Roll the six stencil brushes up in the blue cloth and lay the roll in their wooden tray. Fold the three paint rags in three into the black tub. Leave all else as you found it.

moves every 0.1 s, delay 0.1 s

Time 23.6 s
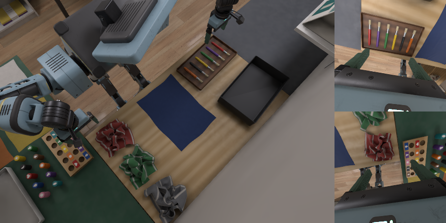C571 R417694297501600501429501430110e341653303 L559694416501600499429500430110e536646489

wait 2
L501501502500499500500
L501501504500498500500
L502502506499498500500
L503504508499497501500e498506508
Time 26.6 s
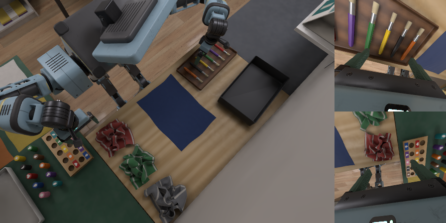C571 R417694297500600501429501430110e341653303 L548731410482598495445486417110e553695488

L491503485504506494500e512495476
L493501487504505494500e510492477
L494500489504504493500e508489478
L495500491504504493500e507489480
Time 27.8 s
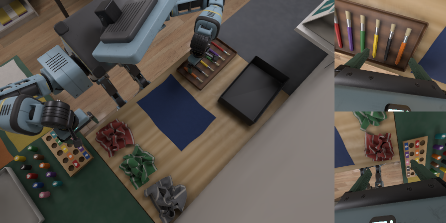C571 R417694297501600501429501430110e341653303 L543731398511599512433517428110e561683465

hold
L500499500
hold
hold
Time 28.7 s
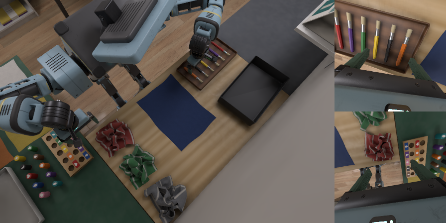C571 R417694297500600501429501430110e341653303 L543733399513598513433519428110e561682464

L501522502
L500522501
L500517500
L500511500
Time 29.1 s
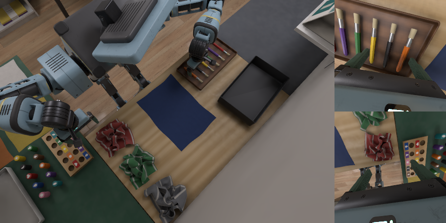C571 R417694297500600501429501430110e341653303 L544743400513598513433519428110e561686465

L500505500
hold
L500500500
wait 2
L502500502
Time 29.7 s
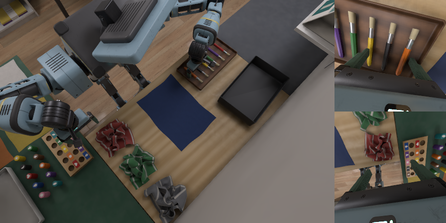C571 R417694297500600501429501430110e341653303 L544746400513598513433518428110e561688465

L504500504
L506500506
L506500507
L506501506499500501500
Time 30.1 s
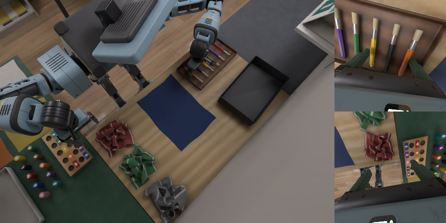C571 R417694297500600501429501430110e341653303 L546746402513598513433518428110e561688468

L505501505498500502500
L504502503496500504500
L502503502494500505500
L501504501494500506500
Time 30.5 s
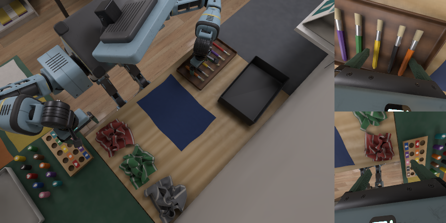C571 R417694297500600501429501430110e341653303 L548747404509599508432512428110e559689473

L500505500495500506500
L500505500496500505500
L500503500497500503500
L500501500498500501500
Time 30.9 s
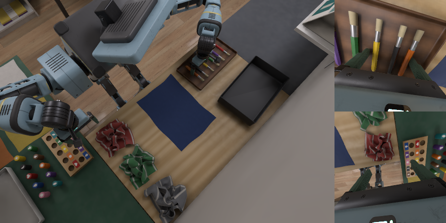C571 R417694297500600501429501430110e341653303 L548749404501600501431501427110e557690479

hold
hold
L500502498
L499503498
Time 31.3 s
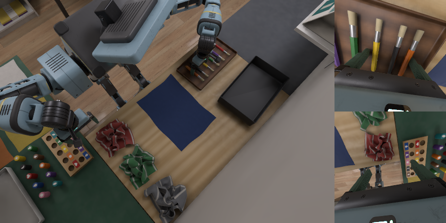C571 R417694297500600501429501430110e341653303 L548749404500600500431500427110e557690480

L499502499
hold
hold
L500500499500500500497
hold
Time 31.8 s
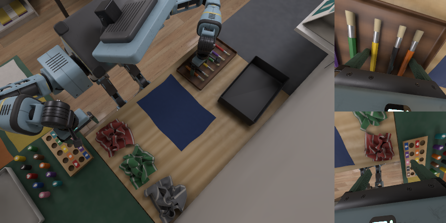C571 R417694297500600501429501430110e341653303 L547749403500600500431500427110e557691479

L500500500500500500497
L500500500
L500500500500500500497
hold
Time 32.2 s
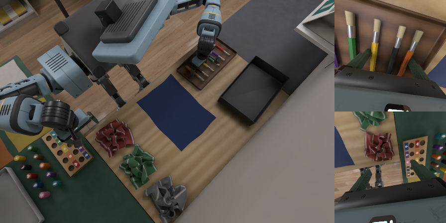C571 R417694297500600501429501430110e341653303 L547749403500600500431500427104e557691479

L500500500500500500497
hold
L500500500500500500497
hold
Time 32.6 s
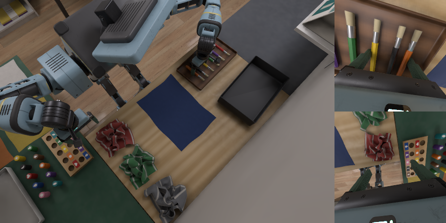C571 R417694297500600501429501430110e341653303 L547749403500600500431500427098e557691479

L500500500500500500497
hold
L500500500500500500497
hold
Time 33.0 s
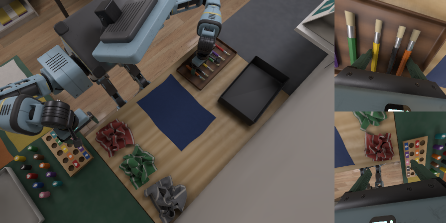C571 R417694297500600501429501430110e341653303 L547749403500600500431500427092e557691479

L500500500500500500497
hold
L500500500500500500497
hold
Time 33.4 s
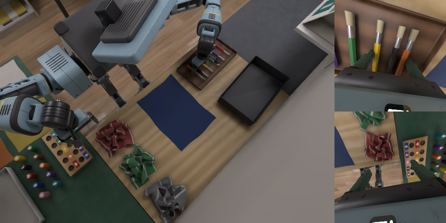C571 R417694297500600501429501430110e341653303 L547749403500600500431500427086e557691479

L500500500500500500497
hold
L500500500500500500497
hold
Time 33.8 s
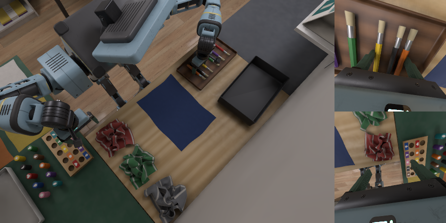C571 R417694297500600501429501430110e341653303 L547749403500600500431500427080e557691479

L500500500500500500497
hold
L500500500500500500497
hold
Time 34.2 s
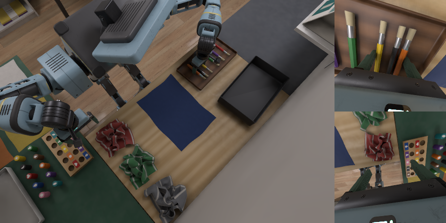C571 R417694297500600501429501430110e341653303 L547749403500600500431500427074e557691479

L500500500500500500497
hold
L500500500500500500497
hold
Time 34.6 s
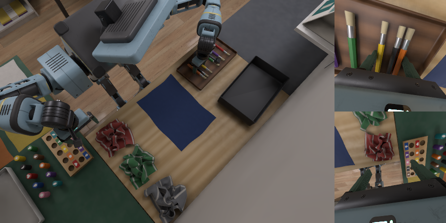C571 R417694297500600501429501430110e341653303 L547749403500600500431500427068e557691479

L500500500500500500497
hold
L500500500500500500497
hold
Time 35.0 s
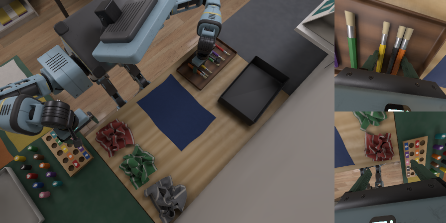C571 R417694297500600501429501430110e341653303 L547749403500600500431500427062e557691479

L500500500500500500497
hold
L500500500500500500497
hold
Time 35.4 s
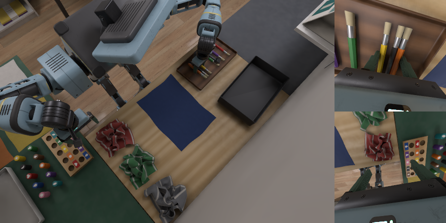C571 R417694297500600501429501430110e341653303 L547749403500600500431500427056e557691479

L500500500500500500497
hold
L500500500500500500497
hold
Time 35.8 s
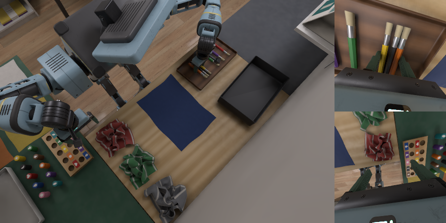C571 R417694297500600501429501430110e341653303 L547749403500600500431500427050e557691479

L500500500500500500497
hold
L500500500500500500497
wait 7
L499500499
hold
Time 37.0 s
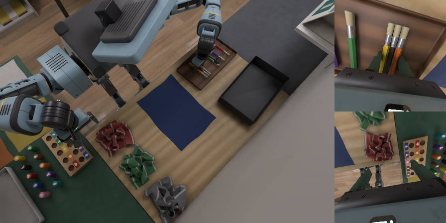C571 R417694297500600501429501430110e341653303 L547749403500600500431500427044e557691479

L499500499
L499500499
L499500498
hold
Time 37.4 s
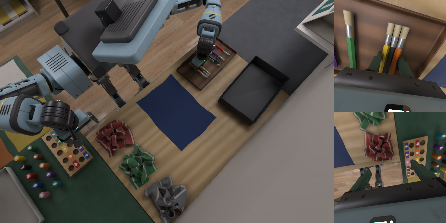C571 R417694297500600501429501430110e341653303 L547749403500600500431500427044e557691479

L500500499
hold
L499500499
hold
hold
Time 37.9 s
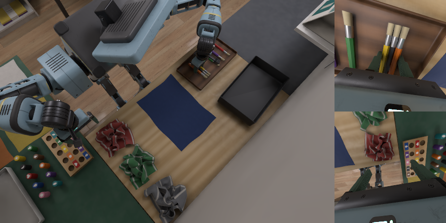C571 R417694297500600501429501430110e341653303 L547749402500600500431500427044e557691478

hold
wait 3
L500493500
L500484499
L499478497500501500500
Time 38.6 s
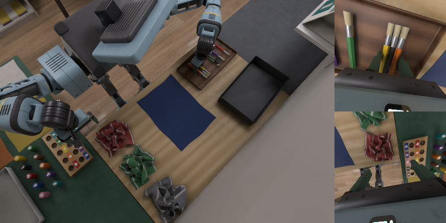C571 R417694297500600501429501430110e341653303 L547747402500600500431500427044e558690478

L498476495500504500500e502489494
L498480493500509500500
L497487490500513500500
L496491488500515501500
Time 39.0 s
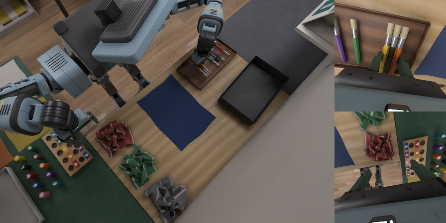C571 R417694297500600501429501430110e341653303 L546738399500600500425500434044e558687476

L495491486500515501500
L494492483500515500500
L493493481500515499500
L492494480500515500500
